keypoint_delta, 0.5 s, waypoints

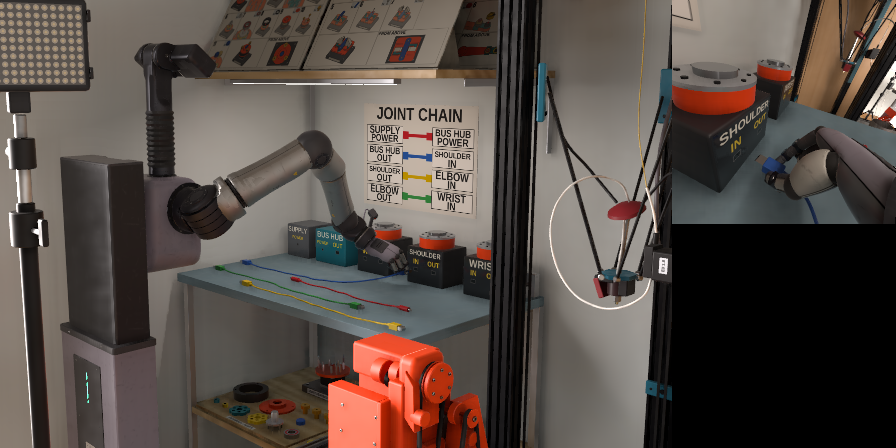R 172 494 2148, 45 80 39, 65 0 -76, 4, tips 14 28 104, 13 52 105, 5 38 53, -8 36 47. Base. Camera 1401, 0 17 99, 100 0 0

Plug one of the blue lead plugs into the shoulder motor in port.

R501500500502500497496500504t500505498i501495499m500500501r500500500 B500500500
